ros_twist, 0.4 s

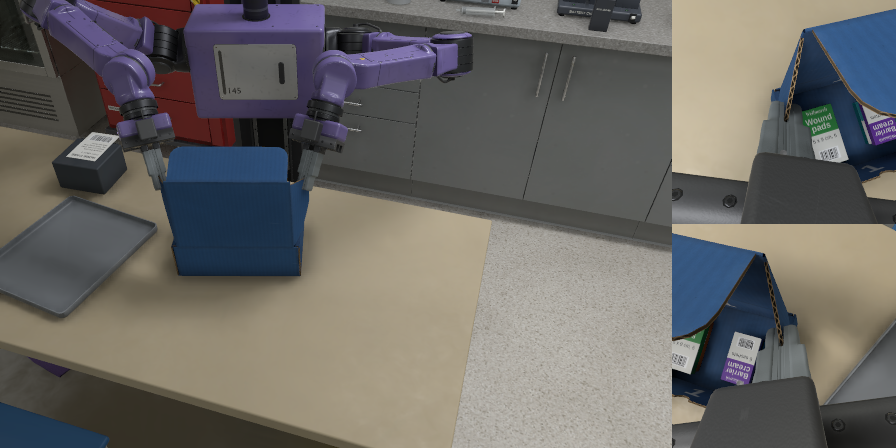R 591 -136 1045, 58 26 -77, 42 -91 0, 2. L 593 136 1044, 57 -26 -78, -43 -91 0, 2. Base. Camera 1507 190 1716, -76 0 -64, 0 100 0

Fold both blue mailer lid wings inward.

right_twist: {linear: {x: -0.016, y: 0.055, z: -0.028}, angular: {x: 0.11, y: -0.40, z: -1.00}}
right_gripper: {position: 0.000}
left_twist: {linear: {x: -0.016, y: -0.053, z: -0.030}, angular: {x: -0.10, y: -0.39, z: 1.01}}
left_gripper: {position: 0.000}
cmd_vel: {linear: {x: 0.000, y: 0.000}, angular: {z: 0.000}}
